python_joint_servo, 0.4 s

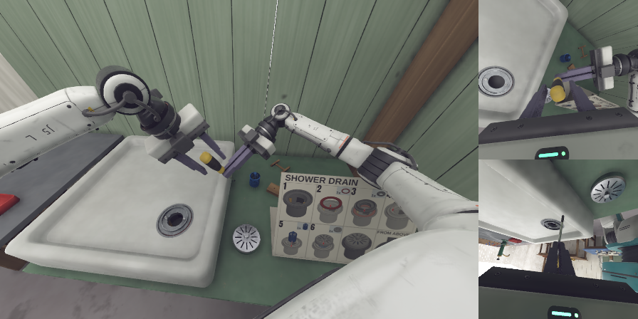R joints 56 46 -52 78 -59 83 101, 491 -145 238, -14 83 -55, -98 -18 -3, 5. L joints 90 14 -78 89 -89 73 79, 481 -102 310, 11 -48 -87, 5 -87 49, 58. Torso joints 384. Base. Head -25 42. Camera 146 -35 620, 68 -31 -67, -42 -91 0
right.servo_j([0.981, 0.810, -0.906, 1.359, -1.034, 1.448, 1.755])
right.gripper.move(0.005)
left.servo_j([1.566, 0.250, -1.357, 1.556, -1.558, 1.269, 1.385])
left.gripper.move(0.058)
torso.move(0.384)
base.move(0.000, 0.000, 0.000)
head.move(-0.429, 0.734)

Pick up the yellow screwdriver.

right.servo_j([0.982, 0.811, -0.905, 1.359, -1.034, 1.449, 1.754])
right.gripper.move(0.000)
left.servo_j([1.528, 0.216, -1.390, 1.531, -1.606, 1.222, 1.386])
left.gripper.move(0.046)
head.move(-0.426, 0.733)
